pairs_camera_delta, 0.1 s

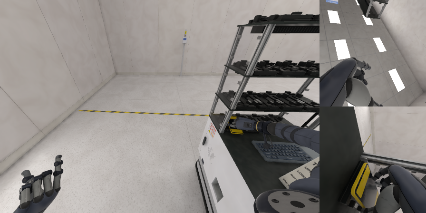R 538 130 765, 16 5 99, -98 -11 17, 48, tips 14 4 124, 17 88 126, 6 45 63, -10 43 56, -22 42 51. L -352 180 319, -39 -87 30, -90 42 7, 72, tips 15 12 123, 15 -106 123, 6 -44 74, -10 -41 66, -22 -39 59. Base. Head -20 34. Camera 598, 0 -82 -57

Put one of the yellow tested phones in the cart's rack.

R: position x=-1 y=-17 z=+26 rotation rx=+0.0 ry=+0.4 rz=+0.3 grip=-15 thumb thumb_x=+2 thumb_y=+26 thumb_z=-2 index index_x=+0 index_y=-24 index_z=-2 middle middle_x=+0 middle_y=+0 middle_z=+0 ring ring_x=+0 ring_y=+0 ring_z=-1 little little_x=+0 little_y=+0 little_z=+0 | L: position x=+0 y=+0 z=+0 grip=-1 index index_x=+0 index_y=+0 index_z=+0 middle middle_x=+0 middle_y=-1 middle_z=-1 ring ring_x=+0 ring_y=+0 ring_z=+0 little little_x=+0 little_y=+0 little_z=+0 | base forward=+0 left=+0 turn_left=+0.0
